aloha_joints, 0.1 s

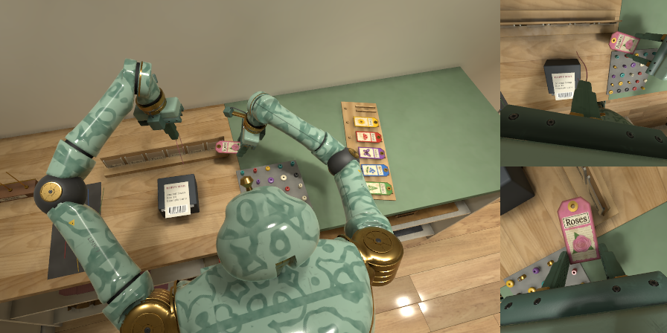R joints 83 20 -54 89 114 -123 29, 584 -61 105, 9 29 -95, 95 -31 -1, 49. L joints 127 29 -91 76 -104 121 -8, 567 136 262, -7 -20 -98, -29 -93 21, 0. Torso joints 205. Base. Camera 20 84 964, 48 -15 -86, -27 -96 2
[2.210, 0.506, -1.592, 1.325, -1.819, 2.108, -0.144, 0.00, 1.446, 0.349, -0.934, 1.546, 1.992, -2.145, 0.499, 0.44, 0.205, 0.000, 0.000, 0.000]

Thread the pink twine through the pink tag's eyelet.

[2.195, 0.415, -1.570, 1.266, -1.813, 2.084, -0.099, 0.00, 1.445, 0.349, -0.933, 1.546, 1.991, -2.145, 0.498, 0.36, 0.205, 0.000, 0.000, 0.000]
